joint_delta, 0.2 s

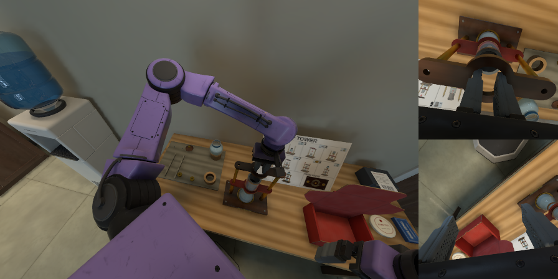R joints 151 57 62 142 -20 -100 105, 281 -159 414, 0 0 -100, 0 100 0, 94. L joints 122 33 59 110 -43 -84 120, 450 101 310, 0 0 -100, -50 87 0, 20. Torso joints 818. Base. Head 43 48. Camera 108 54 792, 49 46 -74, 68 -73 0

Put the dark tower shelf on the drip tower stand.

L494498495501489510499503
